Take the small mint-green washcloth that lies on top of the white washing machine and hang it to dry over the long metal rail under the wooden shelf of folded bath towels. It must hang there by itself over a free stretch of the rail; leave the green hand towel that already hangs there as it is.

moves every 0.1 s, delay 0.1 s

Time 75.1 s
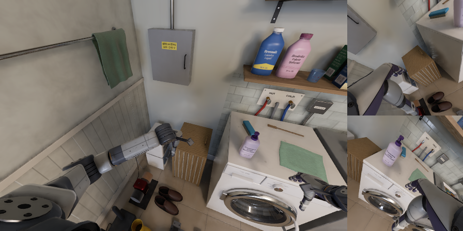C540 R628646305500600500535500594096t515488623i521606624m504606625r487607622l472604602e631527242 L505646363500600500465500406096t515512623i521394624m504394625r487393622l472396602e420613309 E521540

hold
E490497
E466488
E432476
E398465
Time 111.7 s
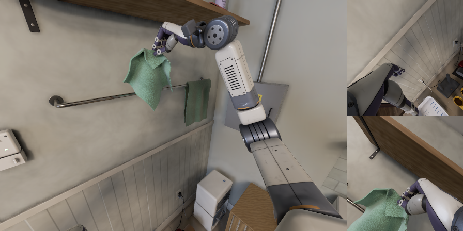C523 R486491381439561550452421538000t525541624i522556627m506548625r488547622l473549609e567553340 L421651308501600500543500410096t515512623i521394624m504394625r487393622l472396602e391623215 E473523

hold
hold
hold
hold
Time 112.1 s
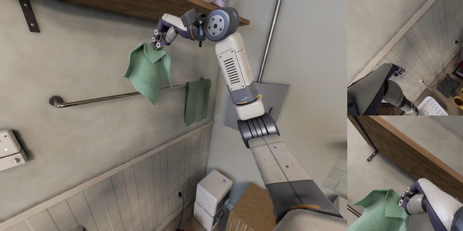C523 R486487381438560550453420538000t525541624i522556627m506548625r488547622l473549609e565550340 L421651308501600500543500410096t515512623i521394624m504394625r487393622l472396602e390623215 E473523

hold
hold
hold
hold
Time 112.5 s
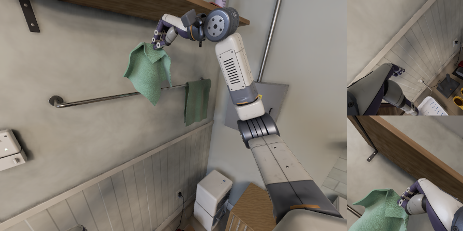C523 R486487381438560550453420538000t525541624i522556627m506548625r488547622l473549609e566550340 L421651308501600500543500410096t515512623i521394624m504394625r487393622l472396602e390623215 E473523

hold
hold
hold
hold
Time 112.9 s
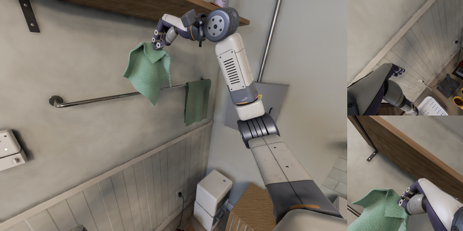C523 R486487381438560550453420538000t525541624i522556627m506548625r488547622l473549609e566550340 L421651308501600500543500410096t515512623i521394624m504394625r487393622l472396602e390623215 E473523

hold
hold
hold
hold
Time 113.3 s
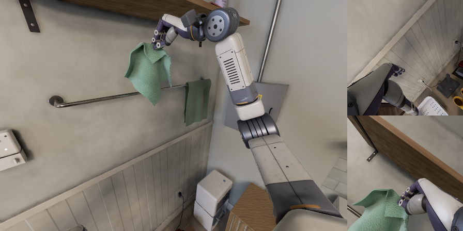C523 R486487381438560550453420538000t525541624i522556627m506548625r488547622l473549609e566550340 L421651308501600500543500410096t515512623i521394624m504394625r487393622l472396602e390623215 E473523

hold
hold
hold
hold
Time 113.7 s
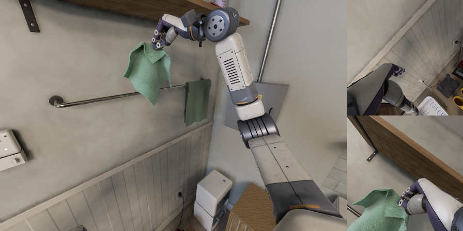C523 R486487381438560550453420538000t525541624i522556627m506548625r488547622l473549609e566550340 L421651308501600500543500410096t515512623i521394624m504394625r487393622l472396602e390623215 E473523

hold
hold
hold
hold
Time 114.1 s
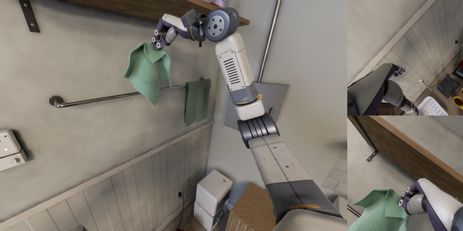C523 R486487381438560550453420538000t525541624i522556627m506548625r488547622l473549609e566550340 L421651308501600500543500410096t515512623i521394624m504394625r487393622l472396602e390623215 E473523

hold
hold
hold
hold
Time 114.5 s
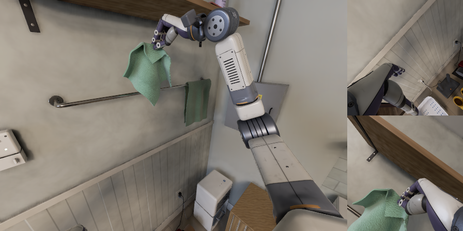C523 R486487381438560550453420538000t525541624i522556627m506548625r488547622l473549609e566550340 L421651308501600500543500410096t515512623i521394624m504394625r487393622l472396602e390623215 E473523

hold
hold
hold
hold
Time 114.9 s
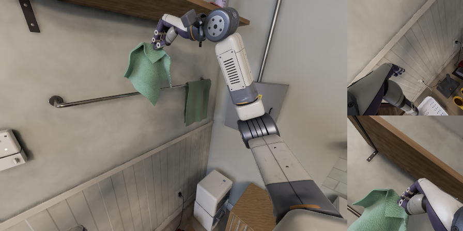C523 R486487381438560550453420538000t525541624i522556627m506548625r488547622l473549609e566550340 L421651308501600500543500410096t515512623i521394624m504394625r487393622l472396602e390623215 E473523

hold
hold
hold
hold
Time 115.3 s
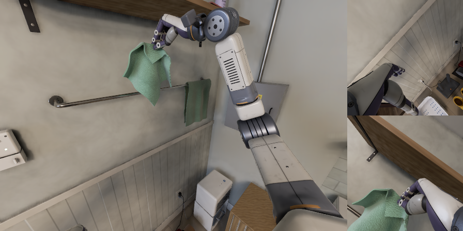C523 R486487381438560550453420538000t525541624i522556627m506548625r488547622l473549609e566550340 L421651308501600500543500410096t515512623i521394624m504394625r487393622l472396602e390623215 E473523

R499499501500500501500
R494495507502499503500
R488490514504499506500
R480484523507498509500
R475479530509498512500
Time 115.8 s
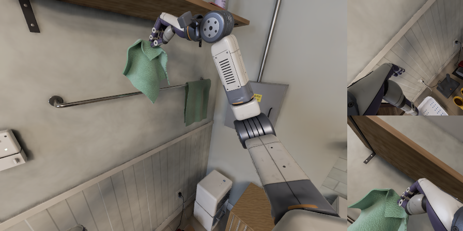C523 R482483386433553552459415533000t525541624i522556627m506548625r488547622l473549609e561551341 L421651308501600500543500410096t515512623i521394624m504394625r487393622l472396602e390623216 E473523

R471479534510497513500e472499503
R470481535509498512500
R469487536507498510500
R469492536506498508500
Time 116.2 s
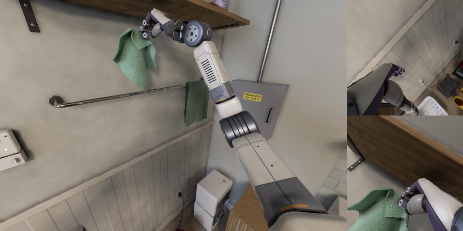C523 R471475399425537555471407522000t525541623i522557627m506548625r488547622l473549609e552550341 L421651308501600500543500410096t515512623i521394624m504394625r487393622l472396602e390623215 E473523

R468498537505498507500
R469501536504499505500
R474512530
R481523522500500500500
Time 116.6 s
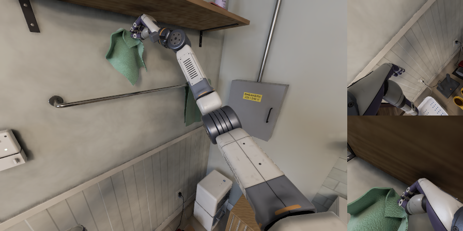C523 R458474413420527554478404516000t525541623i522557627m506548625r488547622l473549609e536545340 L421651308501600500543500410096t515512623i521394624m504394625r487393622l472396602e391623215 E473523

R491534512498501498500
R498539505497501496500
R502542500496501494500
R502543499496501494500
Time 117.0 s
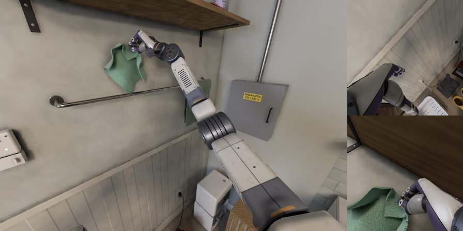C523 R454488418422532554474405518000t525541623i522557627m506548625r488547622l473549609e534550340 L421651308501600500543500410096t515512623i521394624m504394625r487393622l472396602e390623215 E473523

R501542498496501494500
R500542498496501494500e517524502
R501540496495501494500
R506537493495502494500
